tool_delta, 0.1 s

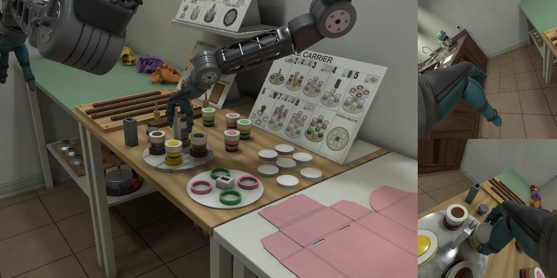R -91 474 1190, 0 100 0, -71 0 71, 54, tips 15 9 124, 23 78 125, 6 79 125, -10 43 56. L -462 269 960, 0 100 0, 87 0 -50, 96, tips 15 12 123, 21 -106 124, 4 -106 125, -13 -107 122. Base. Camera 551, 0 40 92, 100 1 0

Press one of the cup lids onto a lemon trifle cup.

R500499498500500500521t500490500i500514500m500514500r500498504 L500500500 B500500500
